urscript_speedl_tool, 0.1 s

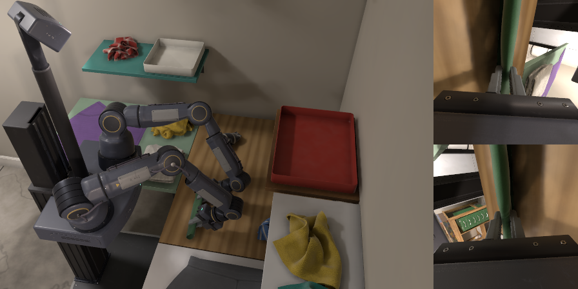R -122 1372 946, -72 67 16, 65 74 -15, 15. L -93 1371 1074, -72 67 16, -65 -74 15, 13. Base. Camera 2154, -1 70 72, 100 2 0

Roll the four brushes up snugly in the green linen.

speedl(in_tool([-0.003, 0.038, -0.025, 0.00, 0.00, 0.00]), a=5) # right
rq_move(226) # right
speedl(in_tool([0.003, -0.038, -0.026, 0.00, 0.00, 0.00]), a=5) # left
rq_move(230) # left
set_base([0.000, 0.000, 0.00])
